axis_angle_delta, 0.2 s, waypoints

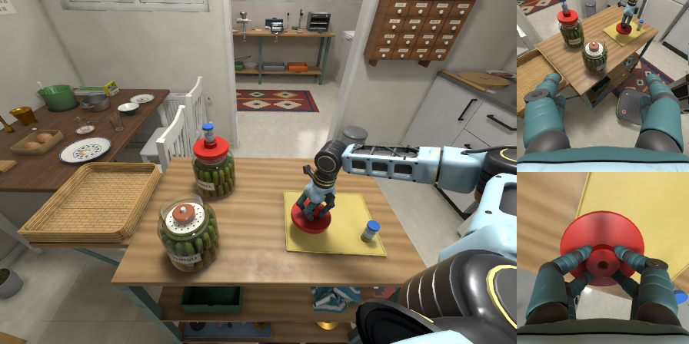R 403 -401 111, 4 1 -100, -16 -99 -1, 26, tips 19 -21 130, 19 22 131, -19 18 130, -19 -17 130. L 405 285 426, 19 -77 -60, -96 -26 3, 112, tips 19 66 131, 19 -66 131, -19 -66 131, -19 66 131. Base. Head -31 41. Camera 127 -23 651, 64 -40 -66, -52 -86 1

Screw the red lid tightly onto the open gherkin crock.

right position: 1.8 3.2 3.4; rotation: 0.11 -0.39 0.91 10.8; gripper: 1.2; thumb: -0.1 3.0 -1.5; index: 0.1 -4.5 -3.0; middle: 0.1 -4.2 -2.9; ring: 0.1 4.2 -2.8
left position: 0.0 0.0 0.0; rotation: 0.23 -0.97 0.06 0.1
base: 0.0 0.0 0.0
